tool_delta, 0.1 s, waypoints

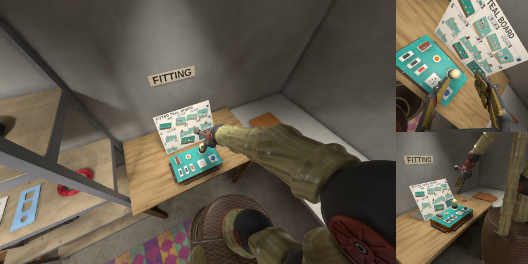R 42 659 430, -16 87 47, 29 -42 86, 69. Base. Camera 911, 0 80 60, 100 0 0

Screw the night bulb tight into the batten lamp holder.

done
